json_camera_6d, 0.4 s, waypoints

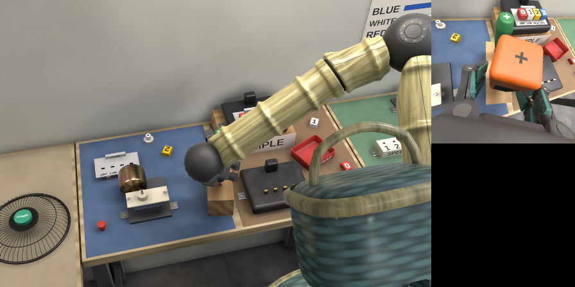R 11 66 1265, 15 11 98, 97 18 -17, 68. Camera 1950, 1 -70 -72
{"arm": {"position": [0.011, 0.066, 1.265], "rotation": [0.196, -0.977, 0.079, 0.969, 0.180, -0.171], "gripper": 0.068}}

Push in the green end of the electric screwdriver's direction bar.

{"arm": {"position": [0.013, 0.074, 1.283], "rotation": [0.156, -0.978, -0.139, 0.970, 0.178, -0.166], "gripper": 0.068}}
